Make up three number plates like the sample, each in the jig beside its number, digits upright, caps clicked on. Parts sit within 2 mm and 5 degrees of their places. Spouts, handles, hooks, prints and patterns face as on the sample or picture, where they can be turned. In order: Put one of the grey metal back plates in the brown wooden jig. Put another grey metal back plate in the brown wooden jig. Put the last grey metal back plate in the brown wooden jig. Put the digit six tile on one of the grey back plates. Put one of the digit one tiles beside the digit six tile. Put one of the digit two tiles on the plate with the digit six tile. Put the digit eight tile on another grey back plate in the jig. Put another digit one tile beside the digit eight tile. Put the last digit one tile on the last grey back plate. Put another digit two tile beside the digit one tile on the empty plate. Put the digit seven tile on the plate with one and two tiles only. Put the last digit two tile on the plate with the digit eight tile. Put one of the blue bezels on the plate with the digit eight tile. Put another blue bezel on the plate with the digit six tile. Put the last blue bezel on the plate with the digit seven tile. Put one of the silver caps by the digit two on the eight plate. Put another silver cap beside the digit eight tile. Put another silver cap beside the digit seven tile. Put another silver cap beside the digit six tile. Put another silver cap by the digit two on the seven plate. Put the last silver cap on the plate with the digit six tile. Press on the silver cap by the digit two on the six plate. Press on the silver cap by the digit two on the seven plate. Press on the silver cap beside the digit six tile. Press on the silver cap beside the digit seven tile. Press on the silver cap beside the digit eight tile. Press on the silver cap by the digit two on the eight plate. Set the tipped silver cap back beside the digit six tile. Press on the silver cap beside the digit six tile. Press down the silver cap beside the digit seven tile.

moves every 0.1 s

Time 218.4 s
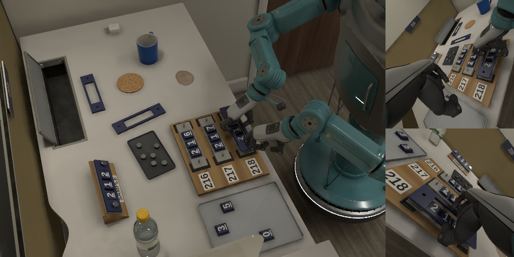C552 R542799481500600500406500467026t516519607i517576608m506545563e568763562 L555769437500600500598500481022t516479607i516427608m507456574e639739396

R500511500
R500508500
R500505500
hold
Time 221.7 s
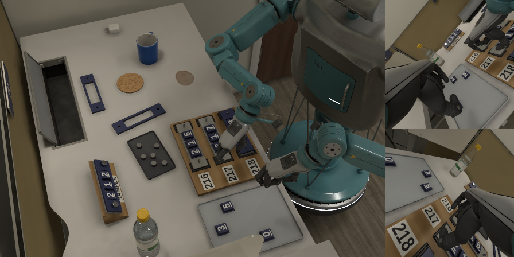C552 R534789444500600500423500436036t515512611i516582612m506544574e530758530 L562768408500600500598500517022t516479607i516427608m507456574e654739399

B531473559
B526477549
B519483538
B512489525
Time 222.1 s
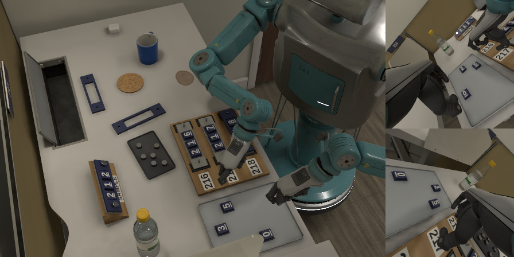C552 R534789429500600500433500426036t515512611i516582612m506544574e517758511 L567769397500600500595500531022t516479607i516427608m507456574e661739402

B505496510
hold
hold
hold
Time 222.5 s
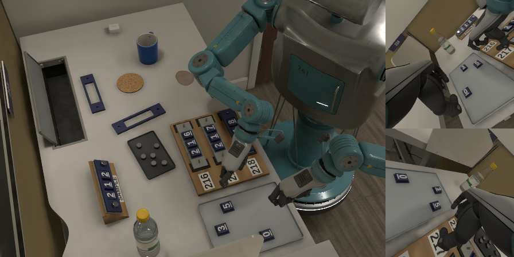C552 R535789428500600500434500425036t515512611i516582612m506544574e516758509 L568768396500600500595500532022t516479607i516427608m507456574e662739402

hold
R492500507500496500500
R483500516500492500500
R471501527500487500500
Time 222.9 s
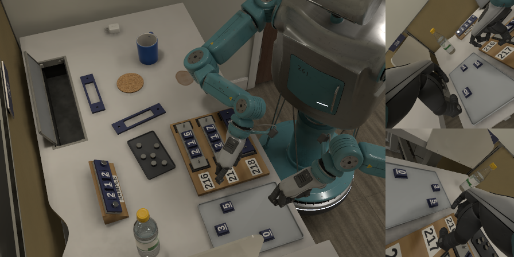C552 R530789432500600500440500420036t515512611i516582612m506544574e513758513 L568768396500600500595500532022t516479607i516427608m507456574e662739402

R463502534500482500500
R457501539500480500500
R455501542500479500500e472492563
R455501542500478499500
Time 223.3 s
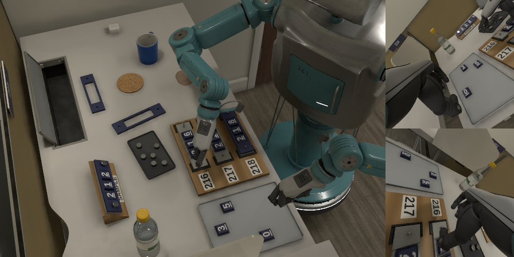C552 R512789449499600499466499406036t515512611i516582612m506544574e500758537 L568769396500600500595500532022t516479607i516427608m507456574e662739402

R455502542501478499500
R455502542501479500500
R454501541500479500500
R454501541500478500500
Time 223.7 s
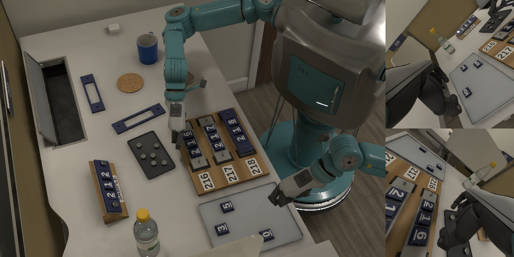C552 R492790467500600500497500400036t515512611i516582612m506544574e496753560 L568768396500600500595500532022t516479607i516427608m507456574e662739402

R454501542500478500500
R455502542500478500500
R456502542501478500500
R456503541501478500500
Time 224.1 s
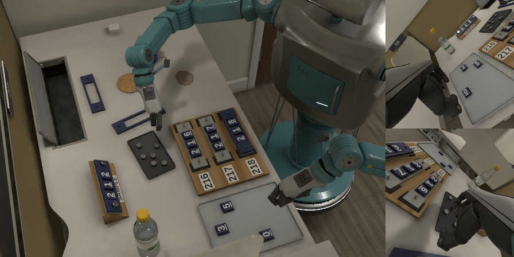C552 R475791483501600500525500403036t515512611i516582612m506544574e496750570 L568768396500600500595500532022t516479607i516427608m507456574e662739402

R457506540500478501500
R463515534500481501500
R471525527501485501500
R483526515501491501500
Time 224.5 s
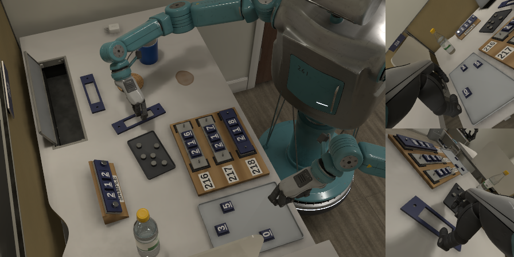C552 R458798499500600499551499414036t515512611i516582612m506544574e495751565 L568769396500600500595500532022t516479607i516427608m507456574e662739402

R494521505
R500512501
R500505500
Re499496500
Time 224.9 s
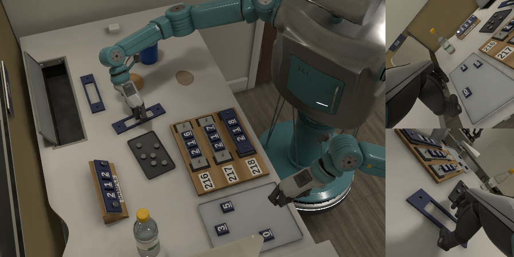C552 R458803499500600500552500415036t515512611i516582612m506544574e496752563 L568768396500600500595500532022t516479607i516427608m507456574e661739402

hold
hold
hold
R502502501
R503503501500501499500
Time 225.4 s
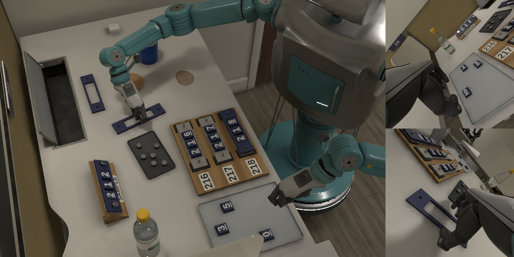C552 R458803499500600500552500415036t515512611i516582612m506544574e495751564 L568769396500600500595500532022t516479607i516427608m507456574e662739402

R503506501
R502509500
R502510500
R501509499
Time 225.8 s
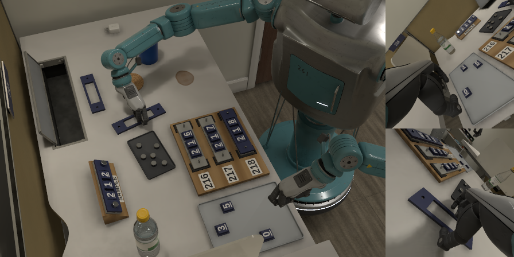C552 R459806499501600500552500414036t515512611i516582612m506544574e496753564 L568769396500600500595500532022t516479607i516427608m507456574e662739402

R500506500
R500504500
R500502500
hold
hold
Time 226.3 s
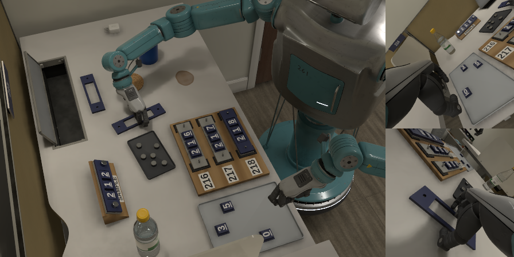C552 R459808499501600500552500414036t515512611i516582612m506544574e496754564 L568768396500600500595500532022t516479607i516427608m507456574e662739402

R500502500t501505496i500495496
R500503500
R500503500
R500502500t501504498i501497498
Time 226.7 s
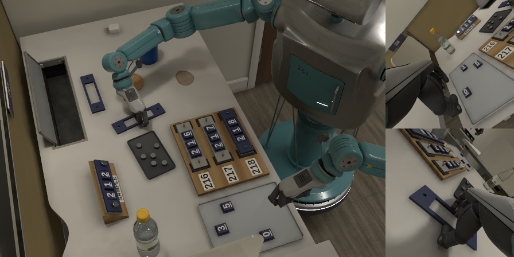C552 R459809499501600500552500414029t516516607i516577608m506544574e496754564 L568769396500600500595500532022t516479607i516427608m507456574e662739402

R500502500t500502500i500498500
R500501500t500509499i501491498m500500497
R500494500t501516497i502485496
R500484500t502518496i503483494m500500497
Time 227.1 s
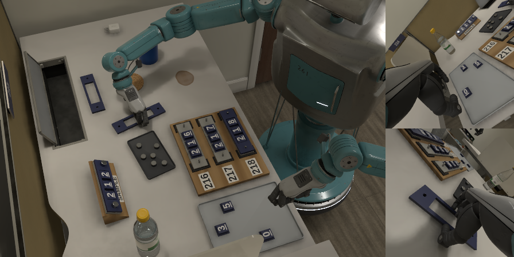C552 R459808499501600500552500414027t516518607i516576608m506544572e496754564 L568769396500600500595500532022t516479607i516427608m507456574e662739402

R502466498500503500500t502519494i503482493m500500497
R505454496500507500500t502520493i503482492m500500497
R513458491500515500500m500500497
R520469486500523500500m500500497
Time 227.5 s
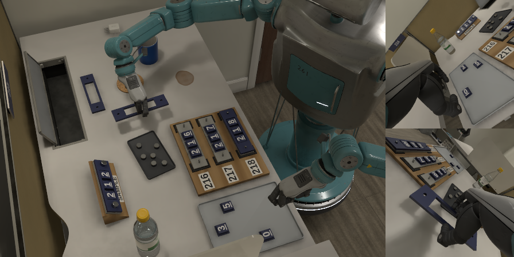C552 R463791497500600500537500407026t517519607i516576608m506544568e496749570 L568768396500600500595500532022t516479607i516427608m507456574e662739402

R525484483500528500500
R527494482500530500500m500500497
R527499482499530499500e503493516
R527500482499530499500m500500497
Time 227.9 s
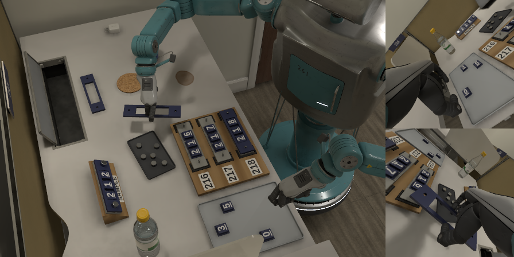C552 R472788490499600501500501400026t517519608i516576608m506544565e497746579 L568769396500600500595500532022t516479607i516427608m507456574e662739402

R527500482499530499500
R527500481500530499500
R526500481500530499500m500501499
R525500481500530500500
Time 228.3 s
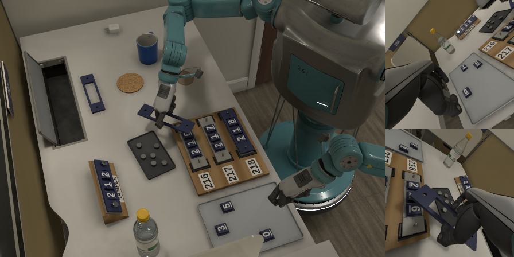C552 R485788481500600501453501412027t517519607i516576608m506544563e497747576 L568769396500600500595500532022t516479607i516427608m507456574e661739402

R525499482499530500500
R526499482499531500500
R526500482500531500500
R525501481500530500500
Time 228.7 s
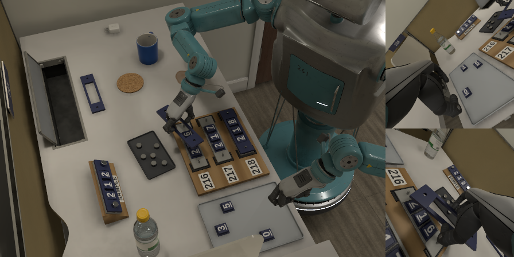C552 R496788473500600500419500441027t517519607i516576608m506545563e496754560 L568768396500600500595500532022t516479607i516427608m507456574e661739402

R524507482500527500500e507513451
R521514486500524500500e510513458
R513518492500516500500e509512474
R506518496
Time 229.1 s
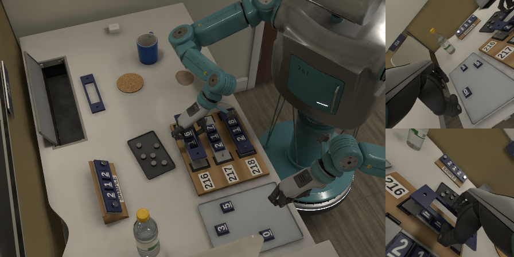C552 R504794468500600499406500467027t517519608i516576608m506545563e499760544 L568769396500600500595500532022t516479607i516427608m507456574e661739402

R501512499501501500500
hold
R500500500500500500500
hold
R500500500
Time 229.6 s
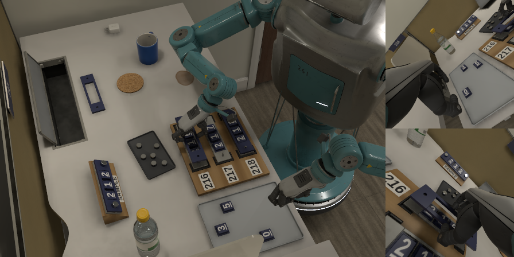C552 R504796468500600500406500467027t517519608i516576608m506545563e500761543 L568768396500600500595500532022t516479607i516427608m507456574e662739402

R501502500
R502505499500499500500
R502508499t499519493
R502511499
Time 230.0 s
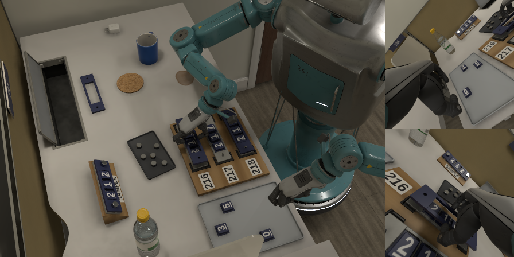C552 R504799468500600500406500466027t516519607i516576608m506545563e500762543 L568769396500600500595500532022t516479607i516427608m507456574e662739402

R501512500
R501511500
R500508500
R500505500
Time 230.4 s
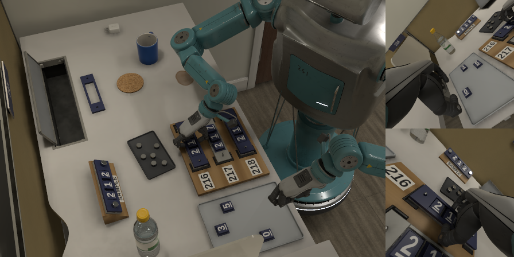C552 R505802468500600500406500467027t516519607i516576608m506545563e501764544 L568769396500600500595500532022t516479607i516427608m507456574e662739402

R500503500
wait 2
R500501500t500510497i502490497
R500500500t500500501i500499500
R500499500t499499500i500501500
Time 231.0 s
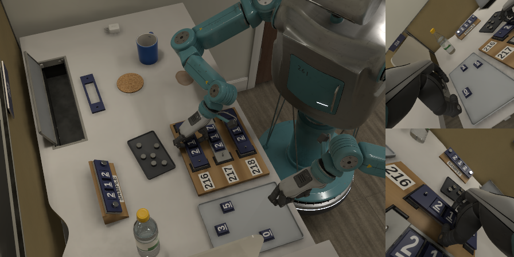C552 R505803468500600500406500467027t516519607i516577608m506545563e501764544 L568769396500600500595500532022t516479607i516427608m507456574e662739402

Rt500498501i500502500
R500498500t499498501i500502501
R500496500t499497502i499502502
R500490500t500495504i499504505m500499504
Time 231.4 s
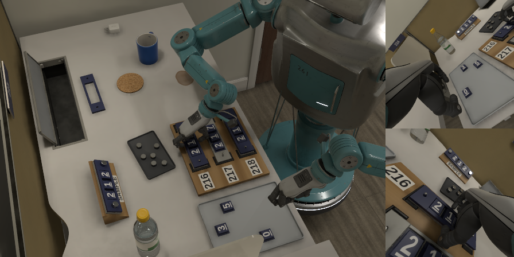C552 R505802468500600500406500466032t515516609i516579609m506545563e501764544 L568769396500600500595500532022t516479607i516427608m507456574e662739402

R498484502i499502503m500499506
R487478509t500498502
R473475518m500500506
R461482527m500500506e488480536
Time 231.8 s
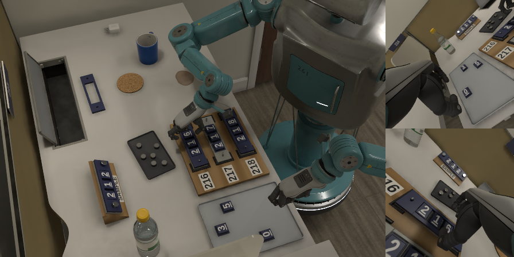C552 R499793472500600500406500466036t515512612i515582612m506544569e499760548 L568769396500600500595500532022t516479607i516427608m507456574e662739402

R453491532500499500500e491481544
R449497534e495483548
R449500535e499484545
R449500535
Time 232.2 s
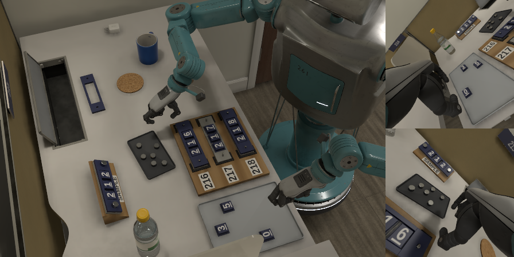C552 R478791486500600500406500466035t515512612i515582612m506544574e496752567 L568768396500600500595500532022t516479607i516427608m507456574e662739402

R449500535
R449500535
R449500535
R448500535500499501500
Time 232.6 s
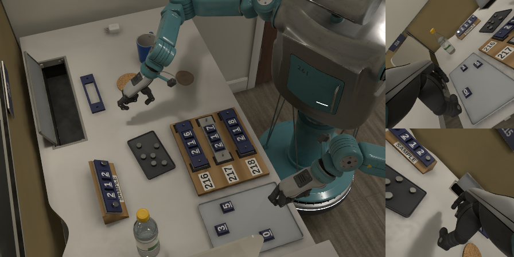C552 R456791501501600500406501466035t515512612i515582612m506544574e498747581 L568769396500600500595500532022t516479607i516427608m507456574e662739402

R449500535
R449500534
R449500534
R449502534500500500500
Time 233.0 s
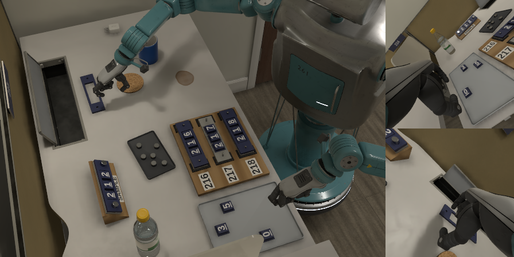C552 R434791516500600500406500465035t515512612i515582612m506544574e499744585 L568769396500600500595500532022t516479607i516427608m507456574e662739402

R450504534e496499491
R457514530e496502488
R466523523
R481526513
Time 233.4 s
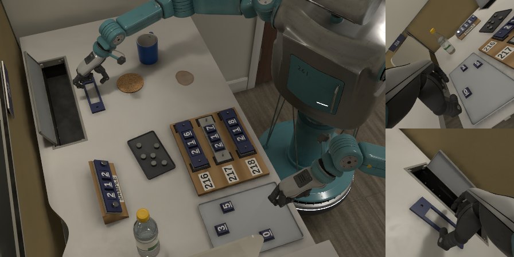C552 R417795527501600500407501465035t515512612i515582612m506544574e497746579 L568769396500600500595500532022t516479607i516427608m507456574e662739402

R493521505
R499512500
hold
hold
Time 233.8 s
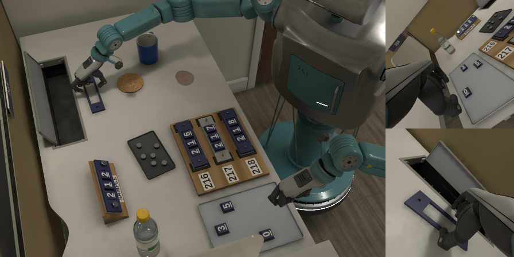C552 R414802529500600500406500465035t515512612i515582612m506544574e497748577 L568768396500600500595500532022t516479607i516427608m507456574e662739402

hold
R501504500500499500500
R502508500
R502511499
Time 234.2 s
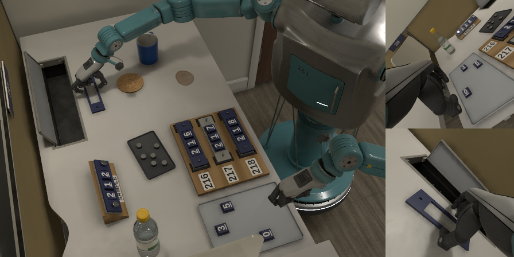C552 R414804529500600500407500464035t515512612i515582612m506544574e497748578 L568769396500600500595500532022t516479607i516427608m507456574e662739402

R502511499
R501509500
R500506500
hold
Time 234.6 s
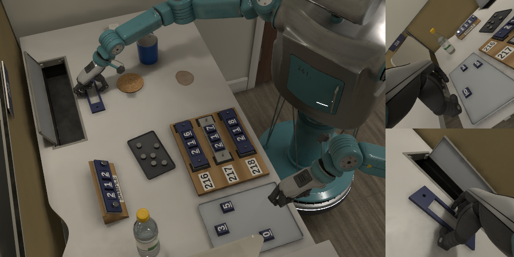C552 R415808529500600500407500464036t515512612i515582612m506544574e498750577 L568768396500600500595500532022t516479607i516427608m507456574e662739402

hold
R500502500t501502496i501497496
R500503500t501505495i501495495
R500503500i501495496
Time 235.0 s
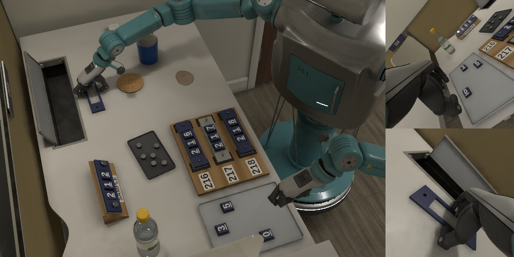C552 R415809529500600500407500464030t515516608i516578608m506544574e498750577 L568769396500600500595500532022t516479607i516427608m507456574e662739402

R500502500t501505498i501496499
R500502500t501501500i500499500
R500501500t501506499i501493498m500500499
R500494500t501513497i502486495m500500497
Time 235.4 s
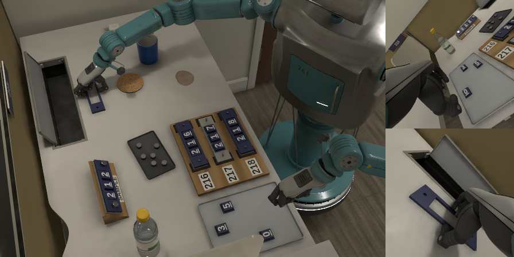C552 R415809529500600500407500464028t516517607i516576607m506544573e498750577 L568769396500600500595500532022t516479607i516427608m507456574e662739402

R500483500t501519495i503482493
R504466498m500500497
R512454494t501519494i503482493m500500497
R527458486m500500497
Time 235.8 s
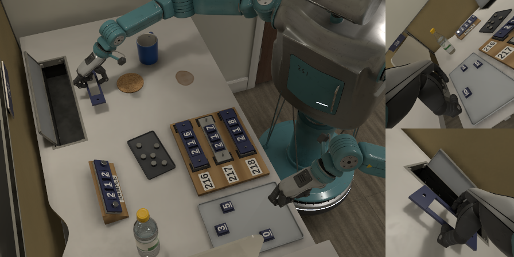C552 R419794527500600500407500464027t516518608i516575607m506544569e498746581 L568768396500600500595500532022t516479607i516427608m507456574e662739402

R542469478m500500497
R552484474500501500500m500500497
R556495472
R557501471m500500497e502496506
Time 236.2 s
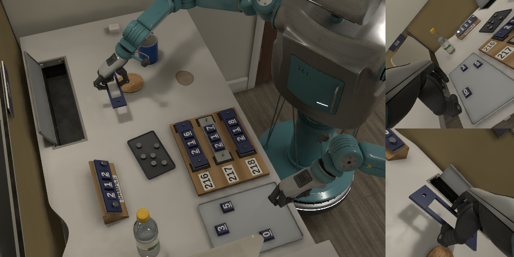C552 R440788516499600500406499465026t516518608i516576607m506544566e500742588 L568769396500600500595500532022t516479607i516427608m507456574e662739402

R557501470
R558500471500501499500
R558501471m500501498
R557501471
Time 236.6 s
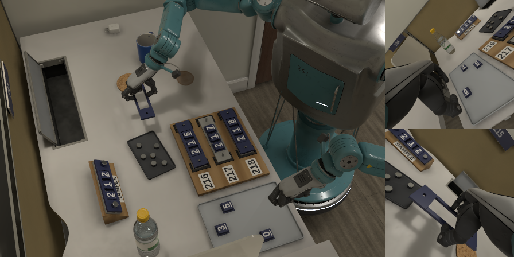C552 R465788504499600500406499466027t516518608i516576607m506545563e499743586 L568768396500600500595500532022t516479607i516427608m507456574e661739402

R557501470
R557501470500501499500
R557500471e494517461
R557500471e496516455
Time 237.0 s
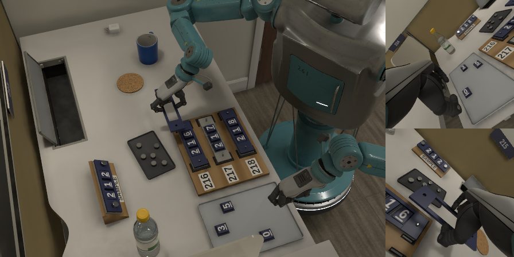C552 R489788491500600500406500467027t516518608i516576607m506545563e497751573 L568768396500600500595500532022t516479607i516427608m507456574e661739402

R557500471e499518448
R557500471e501511443
R556502471500501499500e501498441
R551507474e504491445
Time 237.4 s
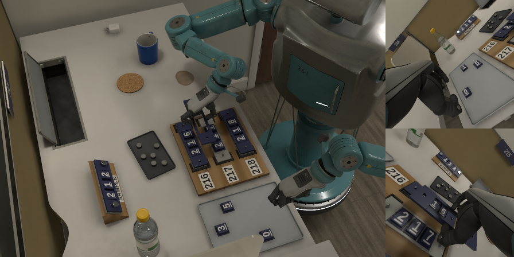C552 R513789479500600499405500467027t517518608i516576607m506545563e496754550 L568769396500600500595500532022t516479607i516427608m507456574e661739402

R544514478e507491452
R527517486e506493470
R511517494500500500500e502495488
R502511499e500497498
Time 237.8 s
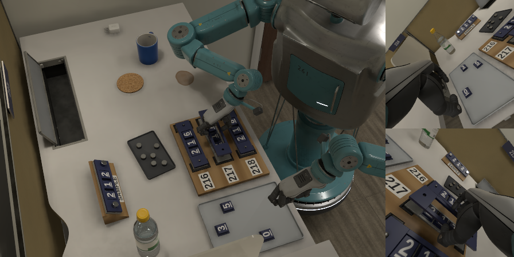C552 R523796474500600500405500468027t517518608i516576607m506545563e498752536 L568768396500600500595500532022t516479607i516427608m507456574e661739402

hold
R500500500
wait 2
R500502501
R500505501500499500500e499495500
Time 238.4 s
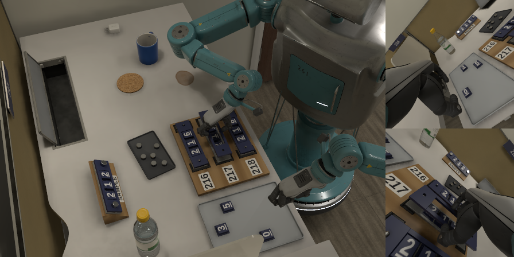C552 R523796474500600500405500468027t517518608i516576607m506545563e498751536 L568769396500600500595500532022t516479607i516427608m507456574e662739402

R501508501e498494500
R501510500e499497500
R500512500e500501501
R500511500
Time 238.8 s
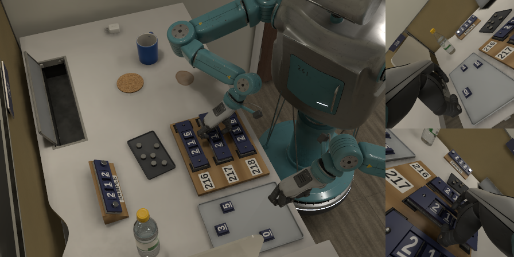C552 R524800474500600500406500467027t516518608i516576607m506545563e498750536 L568768396500600500595500532022t516479607i516427608m507456574e662739402

R500508500
R500505500
hold
hold
hold
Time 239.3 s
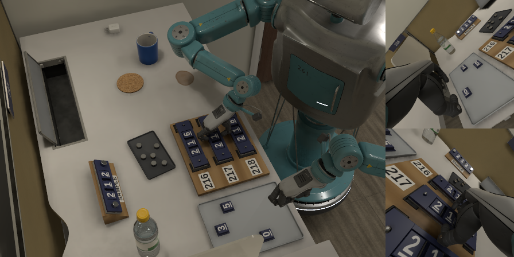C552 R524803474500600500406500467027t516519608i516576607m506545563e498751537 L568769396500600500595500532022t516479607i516427608m507456574e662739402

Rt500510497i502490497
R500501501t500500501i500499500
R500500501t500499500i500501500
R500499500t499498501i500502500
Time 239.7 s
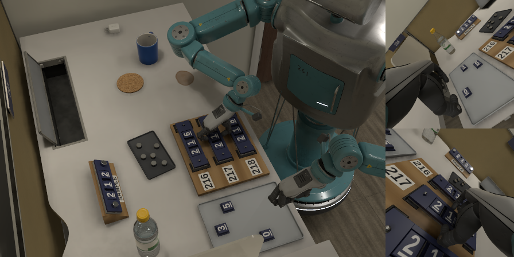C552 R524803474500600500406500467029t516517608i516577608m506545563e498751537 L568769396500600500595500532022t516479607i516427608m507456574e662739402

R500498500t499498501i499502501
R500496500t499497502i499502502
R500492500t499495504i499504505m500499504
R500488500m500499506e497487497
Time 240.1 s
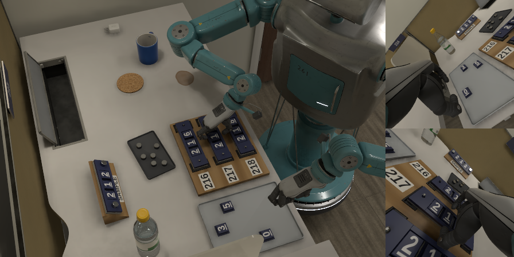C552 R524800474500600500406500467035t515513611i515581611m506544565e498750536 L568769396500600500595500532022t516479607i516427608m507456574e662739402

R500480500t500498501e495474495
R500473500m500500506e495466495
R500475500m500500506e497468496
R500482500e498475498
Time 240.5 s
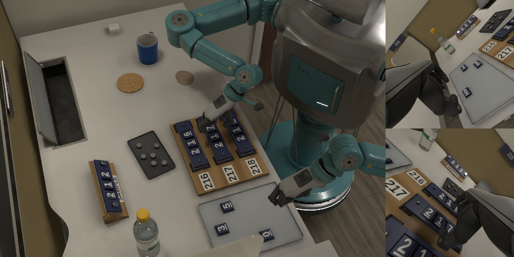C552 R524790474500600500406500467036t515512611i515582613m506544572e496738535 L568768396500600500595500532022t516479607i516427608m507456574e662739402

R500491500e499486499
hold
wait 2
Rt500498504i499503504
Rt503492510i499510510
